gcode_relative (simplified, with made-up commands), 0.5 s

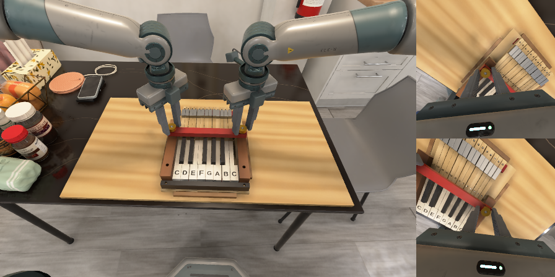R 546 -88 105, 0 0 -100, 44 -90 0, 36. L 544 131 104, -1 0 -100, 77 -63 0, 36. Base. Head 2 51. Camera 132 3 565, 62 2 -78, 4 -100 0

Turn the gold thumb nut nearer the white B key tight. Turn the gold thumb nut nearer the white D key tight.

T1 G91 G1 X0.0 Y0.0 Z0.0 A-0.2 B0.0 C-42.3 S0.0
T2 G91 G1 X0.0 Y0.0 Z0.0 A-0.3 B0.0 C-42.0 S0.0
